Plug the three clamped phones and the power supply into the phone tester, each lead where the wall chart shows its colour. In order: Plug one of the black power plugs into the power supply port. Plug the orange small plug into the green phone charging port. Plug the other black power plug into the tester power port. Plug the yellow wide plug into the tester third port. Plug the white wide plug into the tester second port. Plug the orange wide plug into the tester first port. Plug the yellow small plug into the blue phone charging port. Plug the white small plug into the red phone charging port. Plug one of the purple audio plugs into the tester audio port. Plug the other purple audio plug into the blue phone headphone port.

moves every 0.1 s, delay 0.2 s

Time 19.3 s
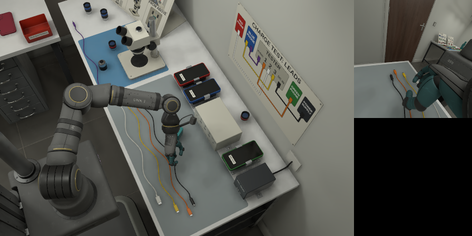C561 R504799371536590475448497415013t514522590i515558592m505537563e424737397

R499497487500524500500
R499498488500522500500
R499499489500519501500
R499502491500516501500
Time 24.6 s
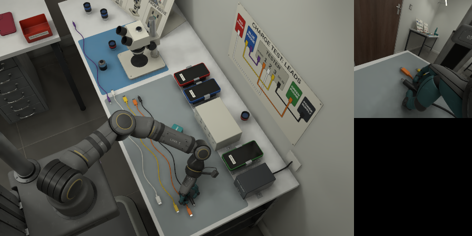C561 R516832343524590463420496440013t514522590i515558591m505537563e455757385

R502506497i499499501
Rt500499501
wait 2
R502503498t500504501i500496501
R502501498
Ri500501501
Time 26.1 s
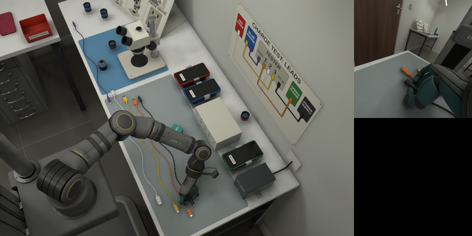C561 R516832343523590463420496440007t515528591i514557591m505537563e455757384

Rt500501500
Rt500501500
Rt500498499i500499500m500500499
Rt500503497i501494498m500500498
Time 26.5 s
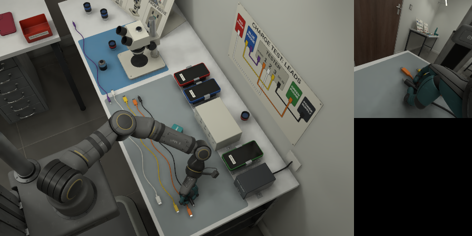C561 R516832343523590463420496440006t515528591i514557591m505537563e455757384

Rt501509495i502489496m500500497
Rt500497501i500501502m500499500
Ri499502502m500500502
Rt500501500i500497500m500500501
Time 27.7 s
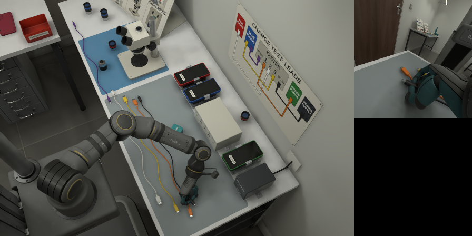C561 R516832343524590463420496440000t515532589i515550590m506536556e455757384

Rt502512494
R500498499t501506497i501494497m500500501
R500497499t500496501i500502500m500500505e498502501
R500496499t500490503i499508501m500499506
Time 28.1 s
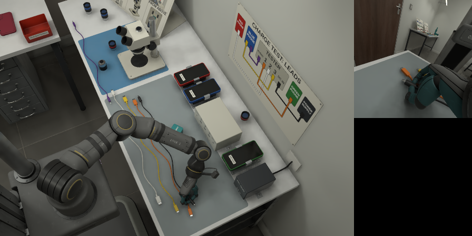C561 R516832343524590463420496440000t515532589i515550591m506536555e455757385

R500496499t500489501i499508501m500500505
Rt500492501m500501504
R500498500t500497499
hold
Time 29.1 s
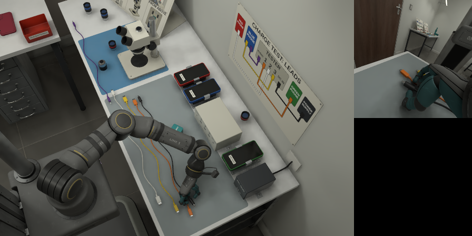C561 R516831343524590463420497440012t515522590i514556592m506537563e454757385

R500501500t500499500i501498499
R500503500t500503498i501493497m500500498
R500504500t500500501i500499500m499500500
R500504499t500504499i500496499m500500499
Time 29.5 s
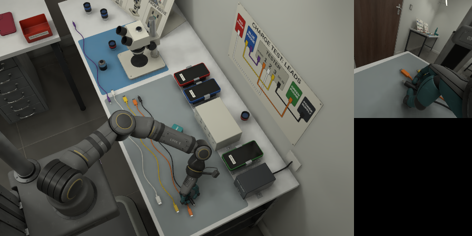C561 R516831343524590463420496440006t514525590i515551591m506537562e455757385

R500504499t500500501i499503502m500500501
hold
R500503500i499504501
Rt500498501
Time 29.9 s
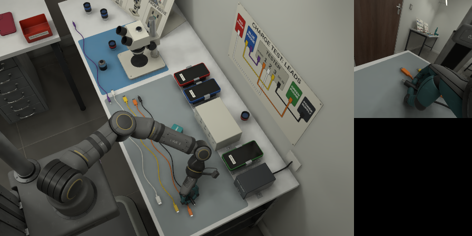C561 R516832343524590463420497440004t515527590i515551591m505537562e455758384

hold
hold
R501502499t499497502
Rt499499502i500500501
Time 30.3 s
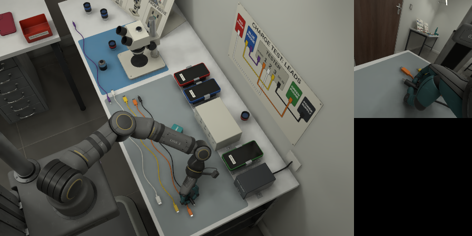C561 R516832343524590463420497440005t515528589i515553591m505537563e455758384

R501501499t499503501i500496500
hold
Rt500503501i501495500
R500501499t500500499i501498499
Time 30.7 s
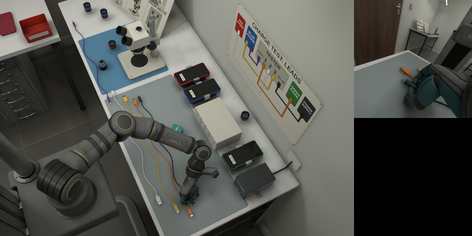C561 R516832343524590463420497440002t515529590i515551592m505537563e455758384

Rt500507497i501492496m500500498
Rt501513493i502487492m500500497
Rt502515493i503486492
Rt502514493m500500497
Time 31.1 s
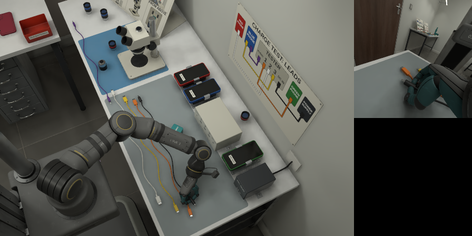C561 R516832343524590463420497440000t515530589i516548591m505537561e455758384

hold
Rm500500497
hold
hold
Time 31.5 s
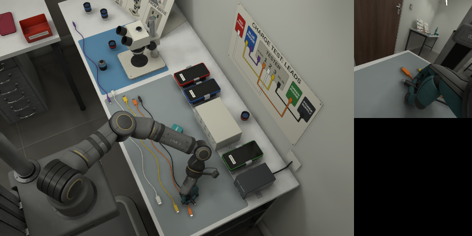C561 R516832343524590463420497440000t515530590i515548591m505537557e455758384

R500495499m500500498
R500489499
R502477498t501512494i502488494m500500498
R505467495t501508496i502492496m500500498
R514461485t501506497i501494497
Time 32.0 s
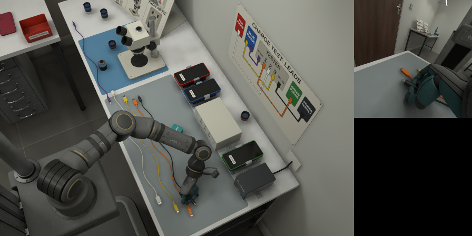C561 R516830343524590463420497440000t515530590i515548591m505537555e454756385

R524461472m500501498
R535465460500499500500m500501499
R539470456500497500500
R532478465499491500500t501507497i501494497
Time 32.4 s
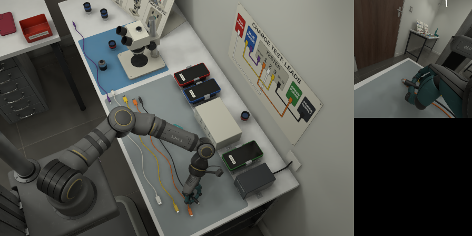C561 R521818337524590463420497440000t515531590i516547591m505538553e459750383

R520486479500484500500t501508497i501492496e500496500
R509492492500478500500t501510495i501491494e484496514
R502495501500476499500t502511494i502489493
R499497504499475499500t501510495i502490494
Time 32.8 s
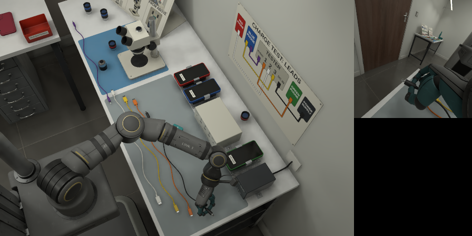C561 R531812327527590466427496432000t514531590i516548591m505538552e462748380

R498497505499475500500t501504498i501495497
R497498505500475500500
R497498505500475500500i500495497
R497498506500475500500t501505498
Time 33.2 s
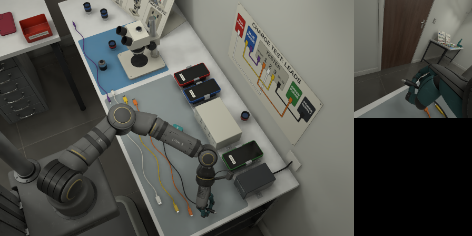C561 R531811328536590475449497414000t514531589i516547591m505538552e453746387

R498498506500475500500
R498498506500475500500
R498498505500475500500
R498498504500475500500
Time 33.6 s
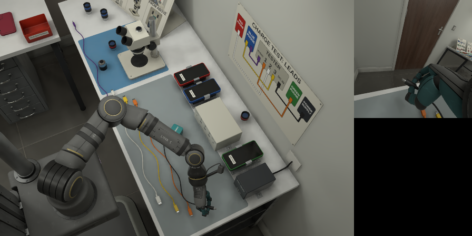C561 R530810331541590487475497403000t514531589i516547591m505538552e447740391

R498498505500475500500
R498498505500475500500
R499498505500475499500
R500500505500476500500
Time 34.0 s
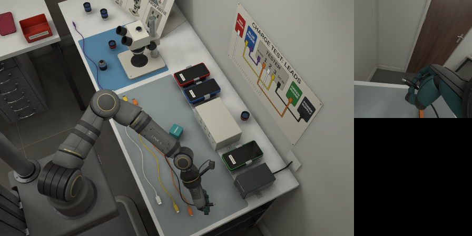C561 R530809333543590499504497400000t514531589i516547591m505538552e444731391

R502503506500477500500t501506497i501494497
R508513509500480500500i500495498
R514522511500484500500
R518528511501490500500t500505498
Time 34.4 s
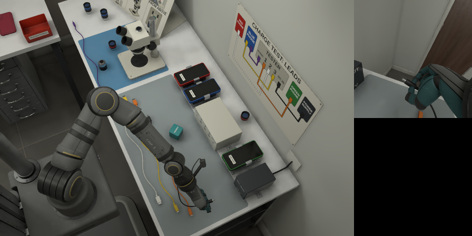C561 R530810335542590510531497405000t514531589i516547591m505538552e448720384

R517527509t501507497i502493495
R513521507501498500500t501508496i502491494
R509515505t501507497i501492496
R505509502t501505498i501494497
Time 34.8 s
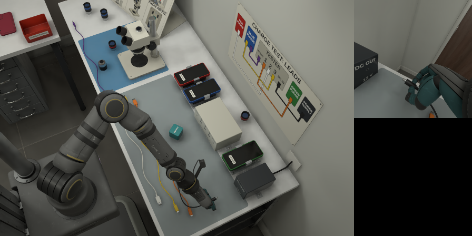C561 R535818339541590515541497409000t514531589i516547591m505538552e455724382

R503504500i501495497
hold
hold
hold
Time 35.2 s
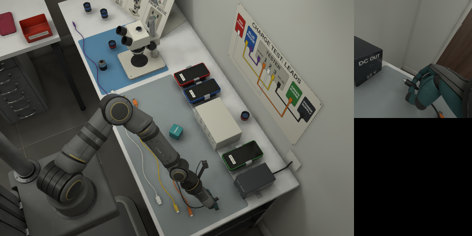C561 R537821340541590516542497409000t514531589i516547591m505538552e456727382

hold
hold
hold
hold
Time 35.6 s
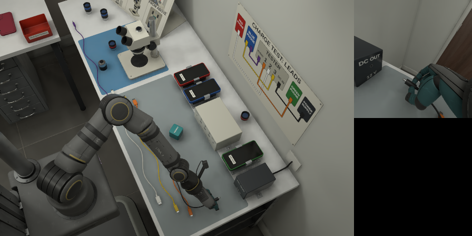C561 R537821340541590516542497409000t514531589i516547591m505538552e456726382

R504500502500499500500
R510500505499498501500
R519501510499496502500
R526502513498494503500
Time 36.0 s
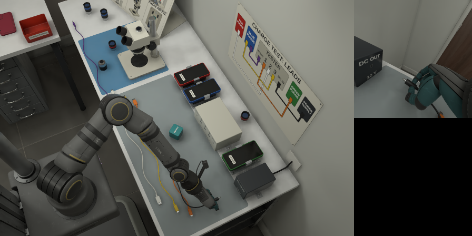C561 R538821340541590516542497409000t514531589i516547591m505538552e456727382

R532502516498493504500
R533502517498493504500t500506498
R530501516499494503500t500507497i501493497
R525501513499495502500t501509496i502492496
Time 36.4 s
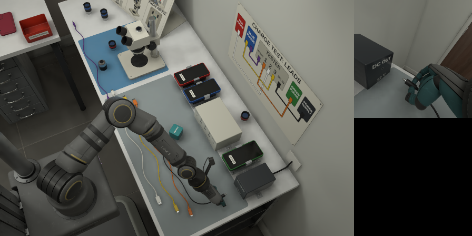C561 R546822344536592517548497412000t514531590i516547591m505538552e459731381

R518500509t502510495i502490495
R512500505t502512494i502489494
R507500503t502510495i500490494
R504500502t502505498i500495497
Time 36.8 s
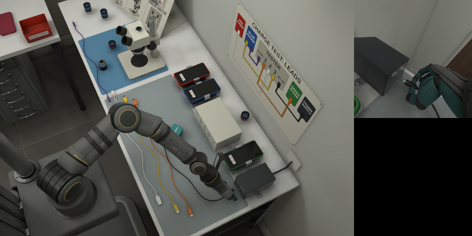C561 R554823348533593517552497415000t513531589i517547591m505538552e462735379

R503500501t502504498
R503499500
Rt503504498
R502500500
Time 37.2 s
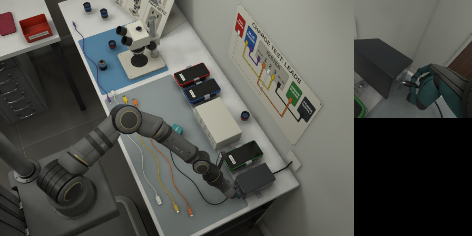C561 R555823349533593517553497415000t512531589i517547591m505538552e462736379

R502500501
R502499502
R502499502
R502499501500501500500
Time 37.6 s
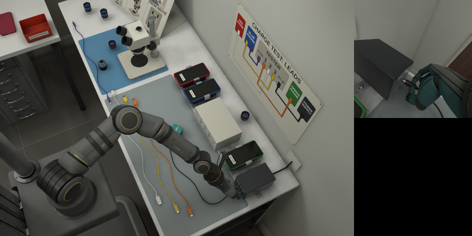C561 R556823349533593517553497415000t513531589i516547591m505538552e462736379

R502500501
Rt502507497
Rt502508497i501493496
Rt503510496i501491495
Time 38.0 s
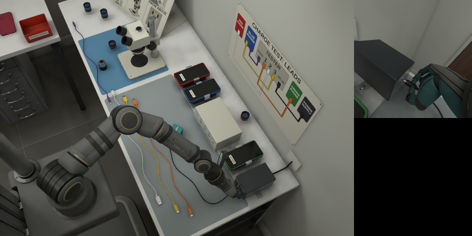C561 R556823350533593517552497415000t513530589i516547591m505538552e462737379

Rt503511495i501490494
Rt503512494i501488493
Rt504514493i502487491
Rt504510496i502490494
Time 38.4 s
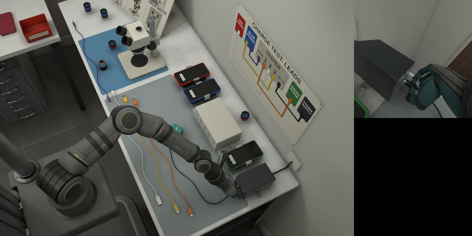C561 R556823350533593517552497414000t512531589i516548591m505538552e462737379

Rt503505498i501494497
Rt503506498
Rt503508497i502493496
Rt503510495i502491494
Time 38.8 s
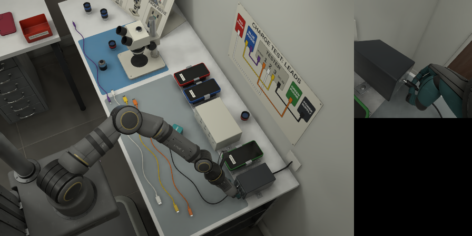C561 R556823350533593517552497415001t513530590i515548591m505538552e462737379

Rt503511494i501490493
Rt503512494i501489493
Rt503510495i498491494
Rt503505499i495496498
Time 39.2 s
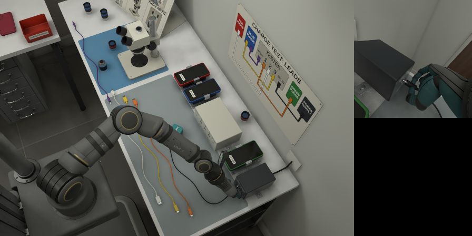C561 R557823350534593517552497415000t512531589i521547591m505538552e462737379

R499499499i499494497
R498499499t504506498
R497500499
R497500498499501501500
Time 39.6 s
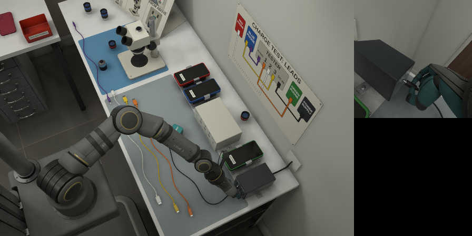C561 R556822350533593517552497415001t512530590i515548591m505538552e462737379

R498500498498504503500
R499500498497506504500
R500500499497508506500
R501500499497508506500
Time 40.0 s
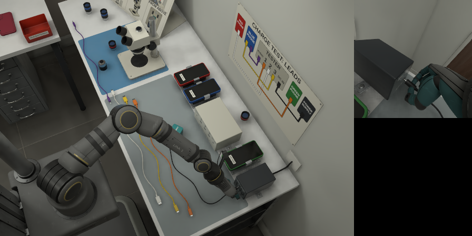C561 R555823349532593515550497413001t514530590i515548591m505538552e461738380

R501500499497508507500
R500500498497507506500
R500499498498505504500
R500500499499503502500
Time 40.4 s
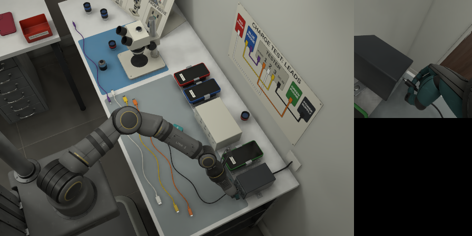C561 R555823349527596510542497409001t514530590i515548591m505538552e462742380

R501500500
R502500501t500507497
R502499500
R503499500
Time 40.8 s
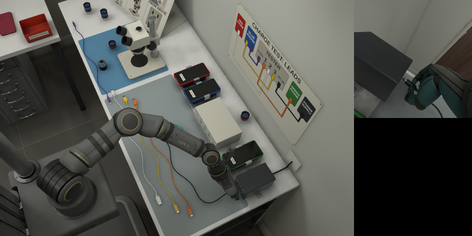C561 R555823349525597507539497408001t514530590i515548591m505538552e462743380

hold
R503500501
hold
R502499502
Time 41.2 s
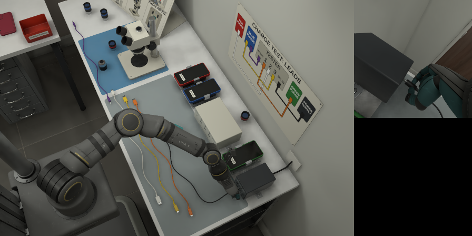C561 R556823349524597507539497408001t513530590i515548591m505538552e463744379

R502499502i501493496
R503500502500501500500t503509496i502491495
Rt503510495i502490494
Rt503512494i502489493
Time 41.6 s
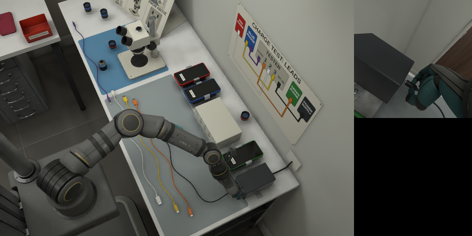C561 R557823349524597507539497408001t513530590i515548591m505538552e463744379

Rt503513493i502487492
Rt503514492i502486491
hold
Rt504513493
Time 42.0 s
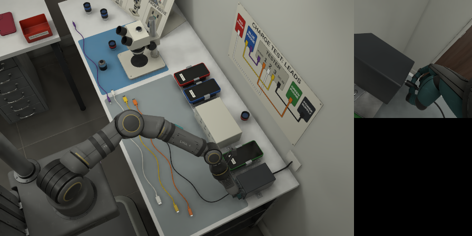C561 R557823349525597507538497407000t513531589i518548591m505538552e463745379

hold
hold
hold
Rt504516491i503483489
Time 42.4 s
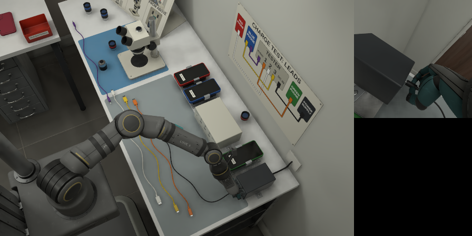C561 R557823349525597507538497408000t512531589i516548591m505538552e463745379

Rt506524483i505477481m500500501
Rt507525480i506476478
R502500502t507526480i506475478
hold
R503499502t507525481m500500499
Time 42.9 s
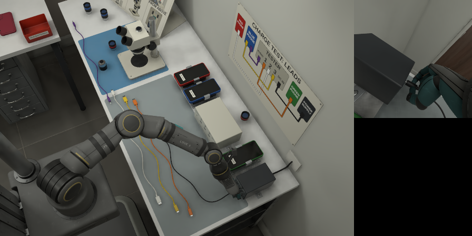C561 R557823349525597507538497408000t512532589i516548591m505538553e463745379

R503498503500501500500
hold
R503499504
R503500504
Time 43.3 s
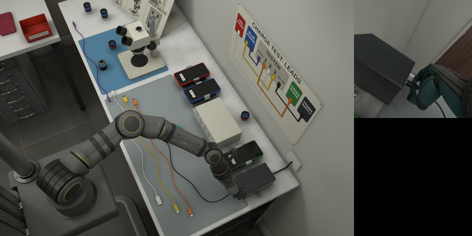C561 R557823349524597507537497407000t511533589i516548591m505538553e463745379

hold
hold
hold
hold
